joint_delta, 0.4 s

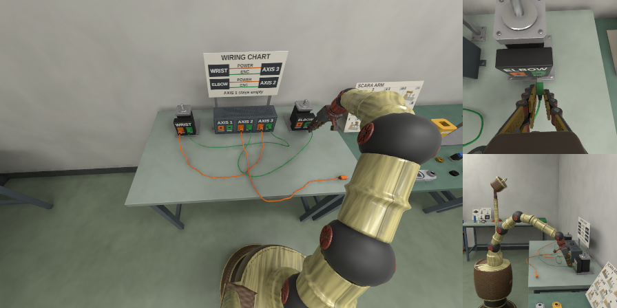R joints 9 30 13 72 14 46 -36, 812 -72 78, 35 12 -93, 33 -95 0, 17. Torso joints 39. Camera 51 210 703, 58 16 -80, 26 -96 0

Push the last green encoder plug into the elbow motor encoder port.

R495517495481497506508483
